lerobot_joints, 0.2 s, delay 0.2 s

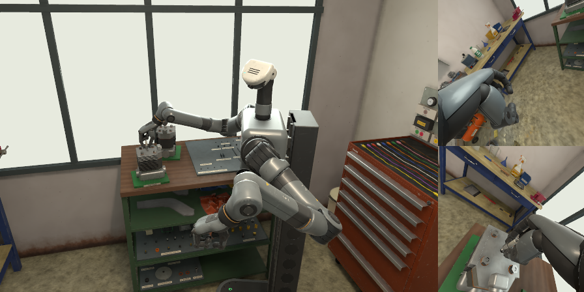R joints 23 53 -12 106 50 -73 17, 626 -316 201, 4 3 -100, 98 20 4, 2, tips 17 34 123, 25 59 125, 6 45 63, -14 42 57. L joints -48 36 78 139 98 -93 -20, 216 512 284, 0 0 -100, -98 19 0, 10, tips 18 -28 107, 26 -65 109, 6 -44 75, -13 -40 67. Torso joints 727. Camera 150 1247 957, 5 -90 -43, -100 -7 2
{"right_j1.pos": 23.3, "right_j2.pos": 52.8, "right_j3.pos": -12.2, "right_j4.pos": 106.4, "right_j5.pos": 50.1, "right_j6.pos": -72.8, "right_j7.pos": 17.3, "right_grip.pos": 2, "right_thumb_x.pos": 16.7, "right_thumb_y.pos": 33.7, "right_thumb_z.pos": 123.5, "right_index_x.pos": 24.6, "right_index_y.pos": 59.0, "right_index_z.pos": 124.6, "right_middle_x.pos": 5.6, "right_middle_y.pos": 44.7, "right_middle_z.pos": 63.1, "right_ring_x.pos": -13.5, "right_ring_y.pos": 42.4, "right_ring_z.pos": 56.9, "left_j1.pos": -47.6, "left_j2.pos": 36.1, "left_j3.pos": 77.8, "left_j4.pos": 138.8, "left_j5.pos": 98.0, "left_j6.pos": -92.7, "left_j7.pos": -19.8, "left_grip.pos": 11, "left_thumb_x.pos": 17.6, "left_thumb_y.pos": -27.8, "left_thumb_z.pos": 107.4, "left_index_x.pos": 25.6, "left_index_y.pos": -65.0, "left_index_z.pos": 109.0, "left_middle_x.pos": 5.6, "left_middle_y.pos": -43.8, "left_middle_z.pos": 74.6, "left_ring_x.pos": -13.1, "left_ring_y.pos": -40.3, "left_ring_z.pos": 66.7, "t1.pos": 727.1}

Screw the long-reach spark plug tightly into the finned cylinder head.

{"right_j1.pos": 23.3, "right_j2.pos": 52.8, "right_j3.pos": -12.1, "right_j4.pos": 106.6, "right_j5.pos": 50.0, "right_j6.pos": -72.9, "right_j7.pos": 17.4, "right_grip.pos": 0, "right_thumb_x.pos": 21.3, "right_thumb_y.pos": 50.5, "right_thumb_z.pos": 117.5, "right_index_x.pos": 23.6, "right_index_y.pos": 42.6, "right_index_z.pos": 117.9, "right_middle_x.pos": 5.6, "right_middle_y.pos": 44.7, "right_middle_z.pos": 63.0, "right_ring_x.pos": -13.4, "right_ring_y.pos": 42.4, "right_ring_z.pos": 56.9, "left_j1.pos": -47.6, "left_j2.pos": 36.1, "left_j3.pos": 77.9, "left_j4.pos": 138.7, "left_j5.pos": 98.1, "left_j6.pos": -92.7, "left_j7.pos": -19.8, "left_grip.pos": 11, "left_thumb_x.pos": 17.6, "left_thumb_y.pos": -27.6, "left_thumb_z.pos": 107.5, "left_index_x.pos": 25.4, "left_index_y.pos": -65.1, "left_index_z.pos": 108.7, "left_middle_x.pos": 5.6, "left_middle_y.pos": -43.9, "left_middle_z.pos": 74.2, "left_ring_x.pos": -13.1, "left_ring_y.pos": -40.2, "left_ring_z.pos": 66.8, "t1.pos": 726.8}
